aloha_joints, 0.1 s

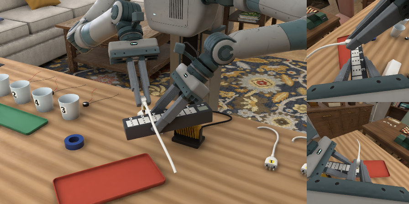R joints 68 -10 -60 81 -141 74 24, 682 306 197, 47 57 -67, 78 -63 0, 12. L joints 82 70 -90 112 -98 42 5, 653 319 123, 51 -43 -74, -63 -78 2, 50. Torso joints 637. Camera 1270 784 605, -70 -53 -48, -60 80 -1
[1.432, 1.218, -1.562, 1.955, -1.705, 0.740, 0.089, 0.39, 1.178, -0.174, -1.039, 1.419, -2.462, 1.286, 0.425, 0.09, 0.637]

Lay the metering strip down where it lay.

[1.432, 1.217, -1.563, 1.954, -1.701, 0.747, 0.088, 0.31, 1.180, -0.173, -1.040, 1.425, -2.464, 1.287, 0.426, 0.00, 0.637]
